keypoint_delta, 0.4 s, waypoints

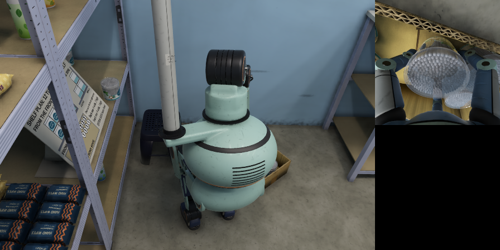R 313 1327 1260, 1 100 1, -41 -1 91, 77, tips 0 -53 147, 43 26 147, -32 19 146. Base. Camera 1393, 1 66 75, 100 -2 0

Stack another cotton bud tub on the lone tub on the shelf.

R500429500494500512506502484t500512499i484486497m513495496 B500500500
